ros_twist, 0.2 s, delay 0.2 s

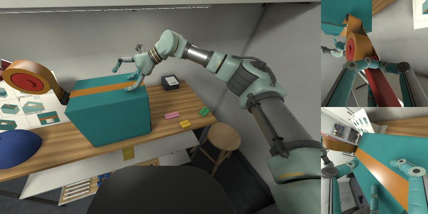R 548 160 1106, -9 83 -55, 6 -55 -83, 83, tips 0 -50 146, 43 25 147, -43 24 147. L 434 530 1194, 79 -57 -23, 41 77 -49, 13, tips 0 12 141, 7 7 136, -12 -17 146. Base. Head 0 45. Camera 105 3 1374, 71 0 -71, 0 -100 0

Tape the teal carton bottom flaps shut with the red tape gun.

right_twist: {linear: {x: 0.000, y: 0.000, z: 0.000}, angular: {x: 0.00, y: 0.00, z: 0.00}}
right_gripper: {position: 0.089}
right_thumb: {thumb_x: 0.000, thumb_y: 0.000, thumb_z: 0.000}
right_index: {index_x: 0.000, index_y: 0.000, index_z: 0.000}
right_middle: {middle_x: 0.000, middle_y: 0.000, middle_z: 0.000}
left_twist: {linear: {x: 0.000, y: -0.033, z: -0.009}, angular: {x: -0.29, y: 0.09, z: 0.28}}
left_gripper: {position: 0.021}
left_thumb: {thumb_x: 0.005, thumb_y: -0.010, thumb_z: -0.010}
left_index: {index_x: -0.014, index_y: 0.005, index_z: -0.015}
left_middle: {middle_x: -0.005, middle_y: 0.010, middle_z: -0.005}
cmd_vel: {linear: {x: 0.000, y: 0.000}, angular: {z: 0.00}}
head: {pan: 0.00, tilt: 0.00}
